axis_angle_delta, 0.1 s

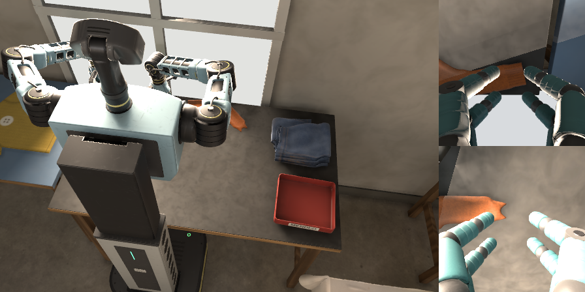R 462 26 866, -1 -1 -100, -68 -74 1, 40, tips 19 -28 131, 19 28 131, -19 28 131, -19 -28 131. L 517 293 866, -1 -1 -100, 2 100 -1, 27, tips 19 22 131, 19 -22 131, -19 -22 131, -19 21 131. Base. Camera -549 -324 2048, 57 6 -82, 13 -99 2

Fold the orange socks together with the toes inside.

right position: 0.7 2.1 -2.5; rotation: 0.36 -0.37 -0.85 1.2; gripper: 4.1; thumb: 0.0 0.0 0.0; index: 0.0 0.0 0.0; middle: 0.0 0.0 0.0; ring: 0.0 0.0 0.0
left position: 1.8 1.2 -2.6; rotation: -0.01 -0.05 1.00 8.0; thumb: 0.0 0.0 0.0; index: 0.0 0.0 0.0; middle: 0.0 0.0 0.0; ring: 0.0 0.0 0.0
base: 0.0 0.0 0.0
